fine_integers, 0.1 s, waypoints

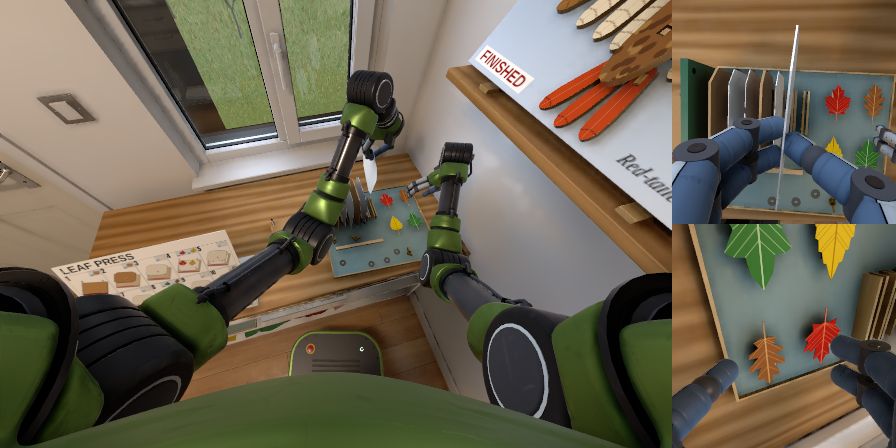R 666 -318 908, 11 43 -90, -25 89 39, 65, tips 0 -42 146, 12 41 147, -12 41 147. L 649 -112 1120, 24 11 -96, 17 -98 -7, 0, tips 0 7 145, 12 -7 146, -12 -7 146. Base. Head 1 59. Camera 104 -2 1597, 52 1 -86, 1 -100 0
66614,-31796,90767,-3327,28911,6282,6523,0,-4156,14580,1151,4077,14684,-1152,4077,14684,64926,-11217,111969,-30143,-2463,-3813,0,0,685,14485,1151,-671,14612,-1152,-675,14609,0,0,0,92,10224

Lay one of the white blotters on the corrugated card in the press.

66649,-31794,90740,-3326,28913,6276,6549,0,-4231,14592,1151,4051,14697,-1151,4051,14697,64103,-7513,115535,-27778,-1144,-6367,0,0,-113,14086,1152,38,14283,-1151,28,14283,0,4,-3,202,10205
